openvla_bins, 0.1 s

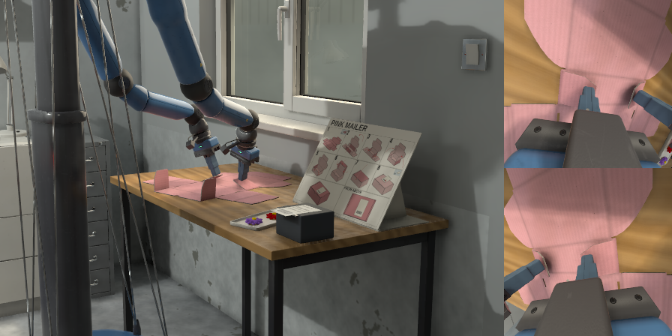R -32 29 2639, -8 85 52, 72 41 -56, 0. L -132 14 2723, 35 93 14, 72 -17 -68, 0. Base. Camera 1312, 0 -98 -18

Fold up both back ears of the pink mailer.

131 114 119 124 129 122 0 123 113 128 133 127 132 1 128 128 128
